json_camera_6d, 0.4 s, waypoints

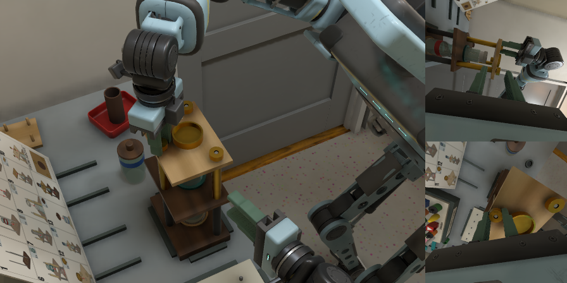R -94 2 1025, 0 66 75, 41 -69 60, 24. L 39 111 955, -64 -58 51, 0 -66 -75, 36. Camera 1066, -1 -66 -75
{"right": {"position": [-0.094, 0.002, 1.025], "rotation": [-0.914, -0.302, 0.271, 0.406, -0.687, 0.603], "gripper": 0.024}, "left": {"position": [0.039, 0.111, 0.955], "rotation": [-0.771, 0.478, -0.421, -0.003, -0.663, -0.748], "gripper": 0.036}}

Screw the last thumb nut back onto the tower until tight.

{"right": {"position": [-0.095, 0.001, 1.025], "rotation": [-0.909, -0.310, 0.279, 0.417, -0.683, 0.600], "gripper": 0.039}, "left": {"position": [0.039, 0.111, 0.956], "rotation": [-0.771, 0.478, -0.421, -0.003, -0.664, -0.748], "gripper": 0.036}}
